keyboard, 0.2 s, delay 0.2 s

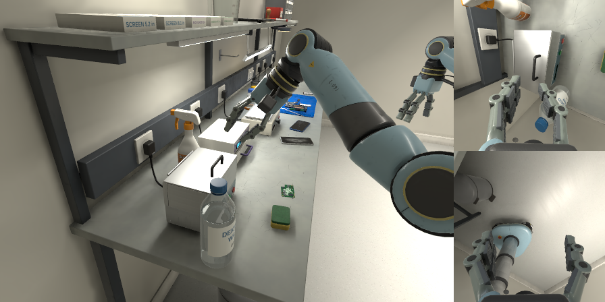R 667 300 851, 0 100 0, 91 0 42, 104. L 34 248 566, -54 82 19, 78 57 -26, 32. Camera 1308, 2 47 88, 100 -4 0

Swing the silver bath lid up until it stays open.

R> f15 L> d1 f15
